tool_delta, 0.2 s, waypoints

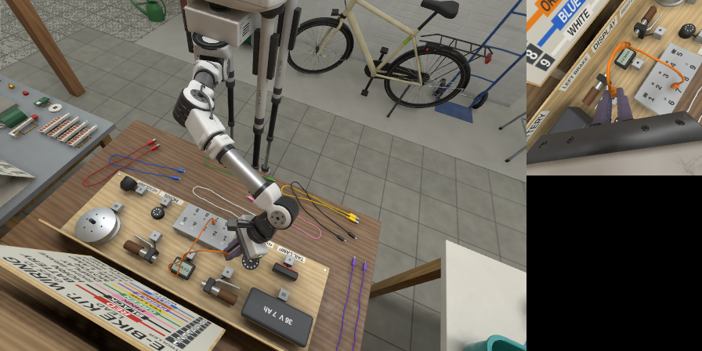R -36 694 197, -58 78 -23, -37 0 93, 11. Base. Camera 1658, 7 83 56, 100 -9 0

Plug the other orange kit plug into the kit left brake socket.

R471483543500513500489 B500500500
